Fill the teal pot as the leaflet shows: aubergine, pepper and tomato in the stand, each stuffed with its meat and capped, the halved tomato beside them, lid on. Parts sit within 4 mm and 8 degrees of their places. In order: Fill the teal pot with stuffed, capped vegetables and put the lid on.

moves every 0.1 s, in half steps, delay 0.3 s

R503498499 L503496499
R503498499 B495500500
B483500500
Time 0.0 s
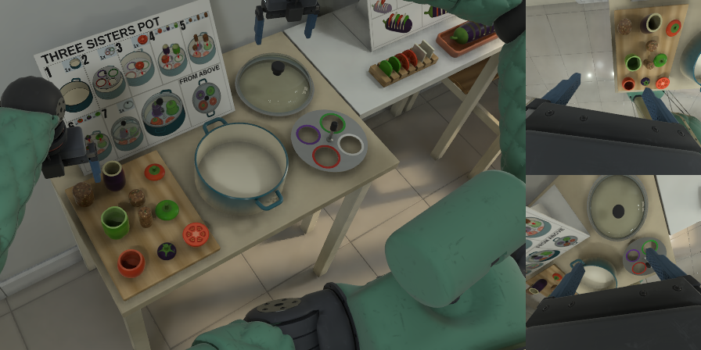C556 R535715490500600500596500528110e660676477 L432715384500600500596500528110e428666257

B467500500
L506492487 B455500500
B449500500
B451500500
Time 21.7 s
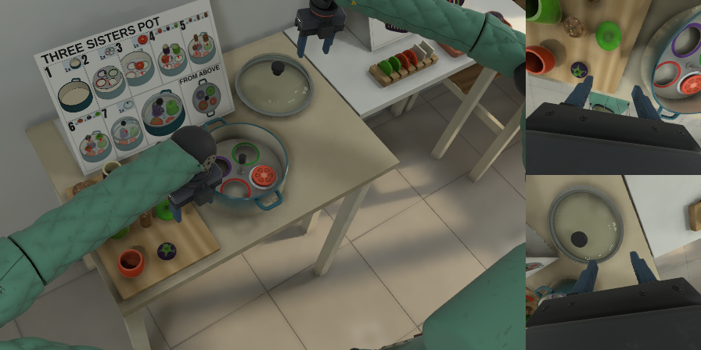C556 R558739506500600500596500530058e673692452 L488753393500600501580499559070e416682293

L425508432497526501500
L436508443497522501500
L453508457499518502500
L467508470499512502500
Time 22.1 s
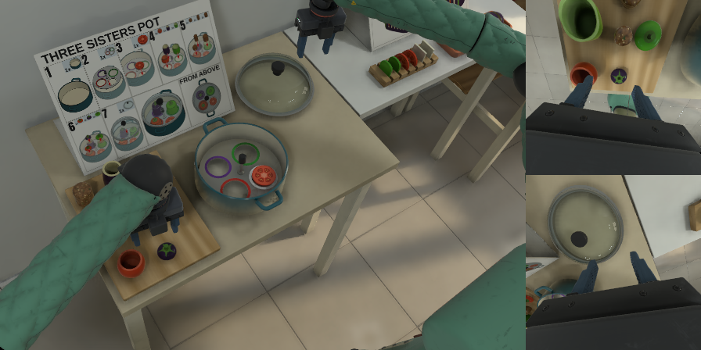C556 R558739505500600500596500530058e673692452 L470754377501600501592499540070e411707268

L481506483499506502500
L491506490499504502500
hold
hold
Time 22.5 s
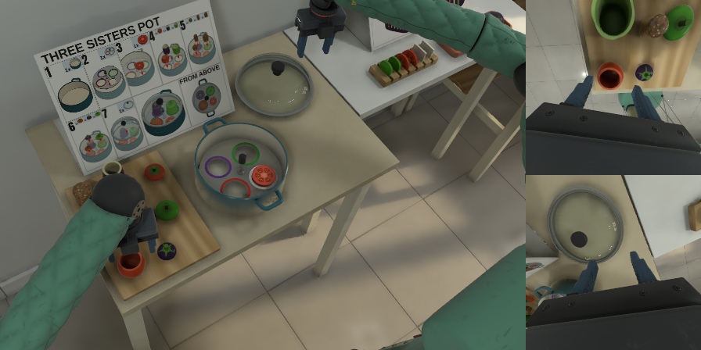C556 R558739506500600500596500530058e673692452 L460756369501600501596499529070e412726256

hold
L501512498
L501528498
L501538498
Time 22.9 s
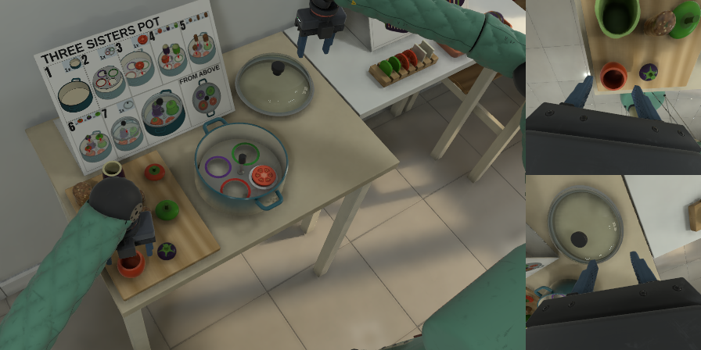C556 R558739506500600500596500530058e673692452 L460757368500600500596500528070e413728254

L503540499500500500497
L503532499500500500496
L503518499
L503506499500500500497
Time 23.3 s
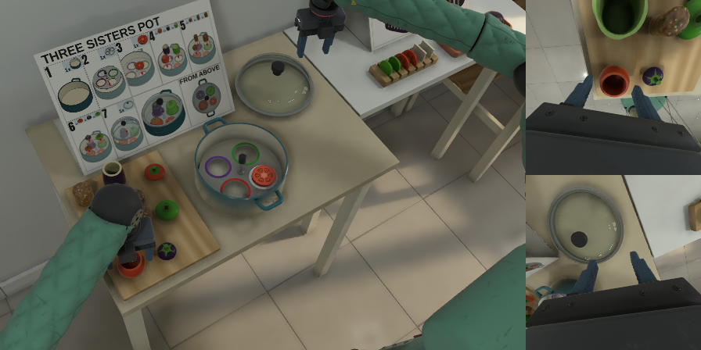C556 R558739506500600500596500530058e673692452 L459764368500600500596500528070e413730253

hold
hold
L503496497501500503497
hold
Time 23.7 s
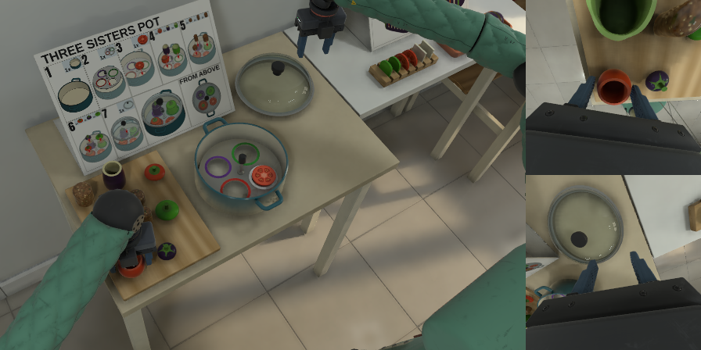C556 R558739506500600500596500530058e673692452 L459768368500600500596500528063e413732253

L503496499500500500497
hold
L501496498500500500497
hold
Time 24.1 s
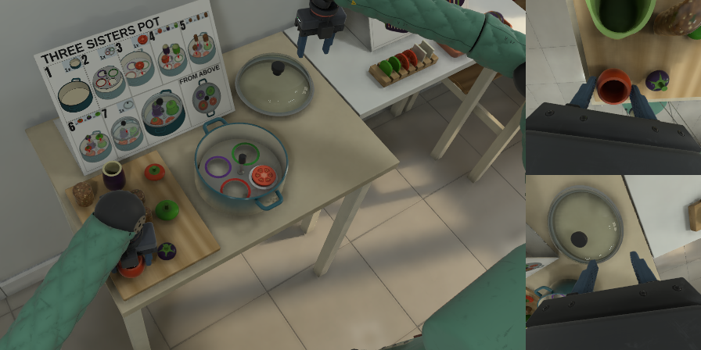C556 R558739506500600500596500530058e673692452 L460768368499600500596501528057e413732253

hold
L503496499
L503496499500500500497
L503496499500500500496
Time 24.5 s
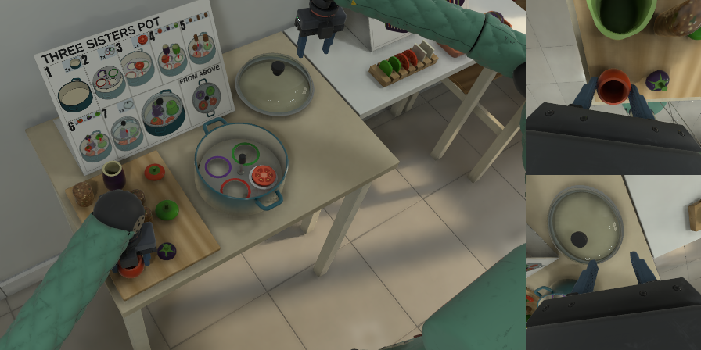C556 R558739506500600500596500530058e673692452 L459768368500600500596500528055e413732253

L503496499500500500508
L503494499
L503478499500500500508
L507458503
L523440517500502500500
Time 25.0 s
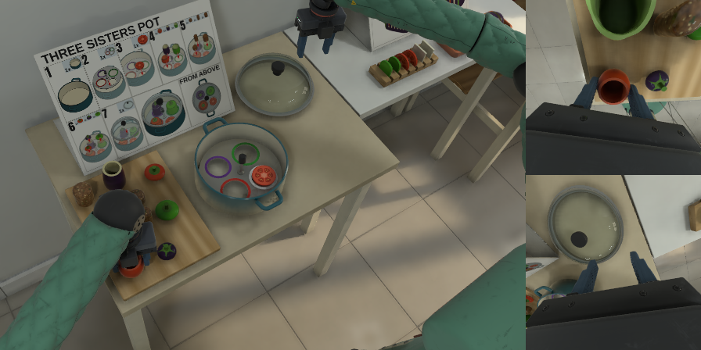C556 R558739506500600500596500530058e673692452 L460768368500600500596500528053e413731253

L538430532500506500500
L554436550500508500500e490376577
L567456560500508500500e496374592
L576472566500510500500e504376605
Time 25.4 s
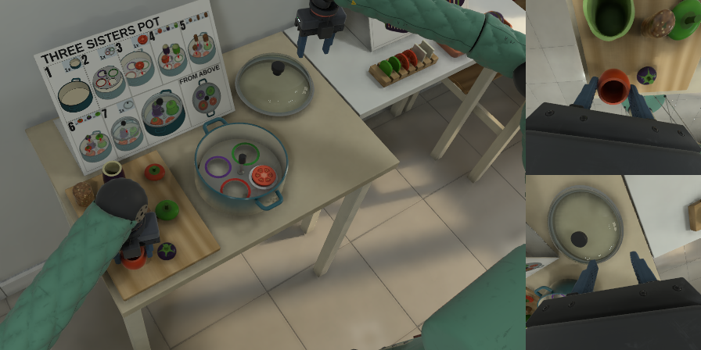C556 R558739506500600500596500530058e673692452 L462759371500600500596500527053e412726256

L577482569501512498500e513384609
L577488569503512499500e519396609
L578490570503510499500e527406617
L577490569501510498500e531418617
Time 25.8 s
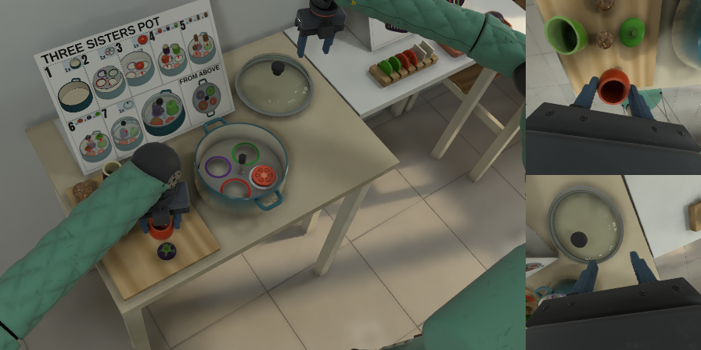C556 R558740506500600500595500530058e673692452 L477751385499600499598501520053e412700274

L577490569501510498500e536430617
L578492570502510501500e541436619
L575492568502510501500e544448613
L567496560501510498500e541462599
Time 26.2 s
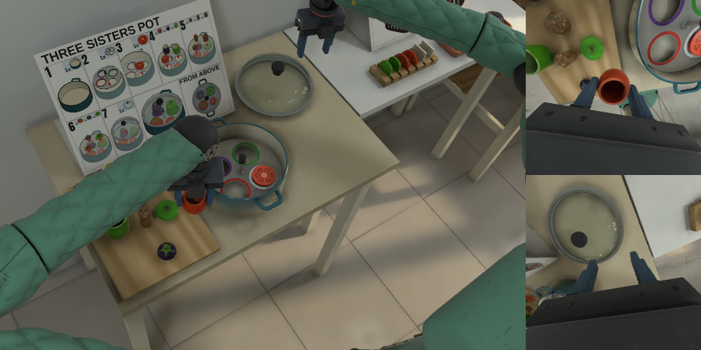C556 R558739506500600500596500530058e673692452 L493749400500600499599500512053e417679297

L557498549501508498500e536474586
L541500536503506499500e526486564
L529502524e518494548
L518502514500502500500e512502536
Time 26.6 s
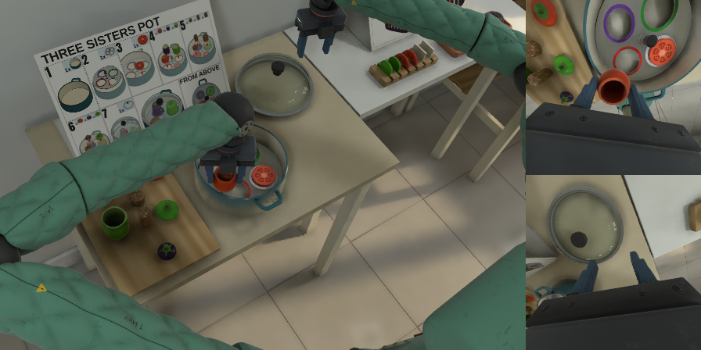C556 R558740506500600500596500530058e673692452 L508749414500600499600501505053e426666319

L510502507500502500500e508504527
hold
hold
hold
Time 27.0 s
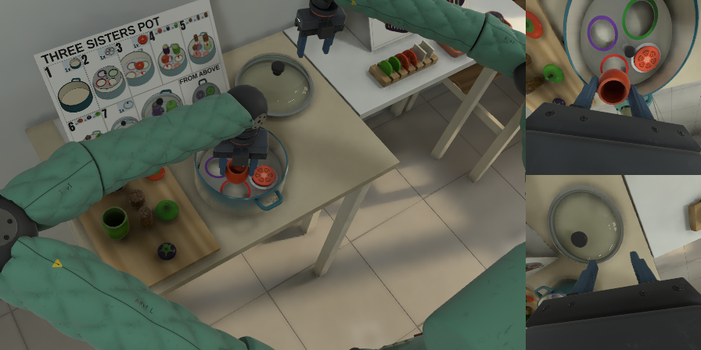C556 R558739506500600500596500530058e673692452 L513750419500600500600500503053e430664328

hold
L502510501
L503528499
L503548499
L503560499e499528532
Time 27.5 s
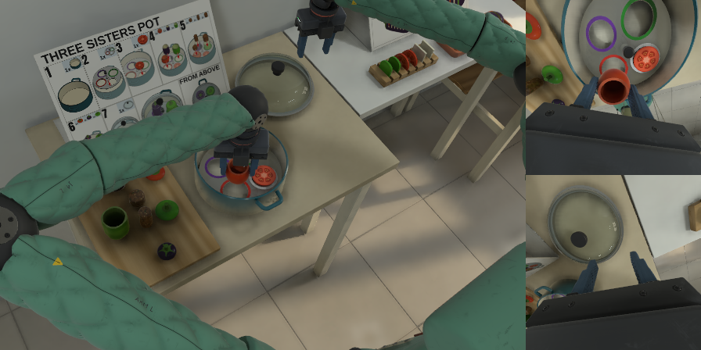C556 R558739506500600500596500530058e673692452 L513750419500600500600500502053e430664328

L503558499e497530531
L501546498
L501532498
L503522497
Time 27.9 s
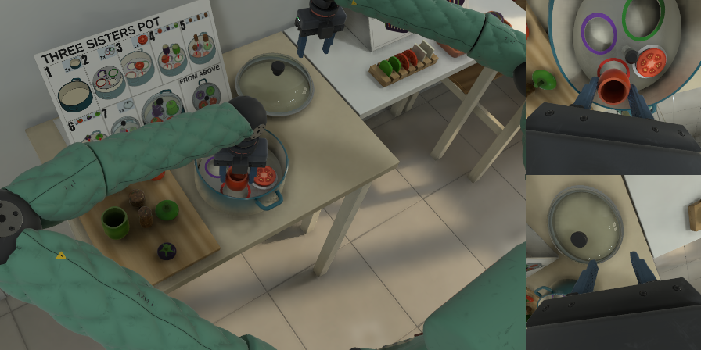C556 R558739506500600500596500530058e673692452 L513760419500600500600500502053e430666332

L503514497
L503510499
hold
L501500498
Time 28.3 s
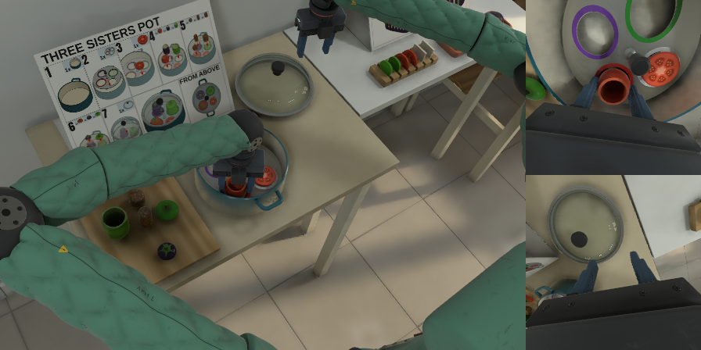C556 R558739506500600500596500530058e673692452 L513768419500600500600500502053e430669334

hold
hold
L503498499500500500513
hold
